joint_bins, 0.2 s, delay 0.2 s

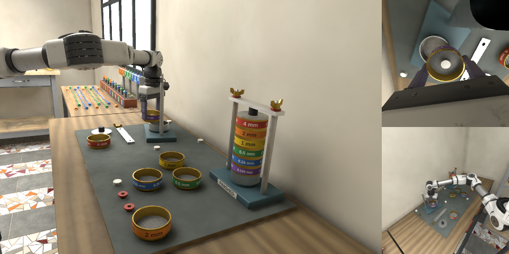R joints 26 101 -97 88 -78 84 -73, 776 177 963, -1 0 -100, -72 -70 1, 80. Torso joints 675. Base. Camera 698 -916 1264, 21 93 -30, 98 -20 5

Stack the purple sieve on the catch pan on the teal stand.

128 128 128 127 127 127 127 162 128 128 128 128
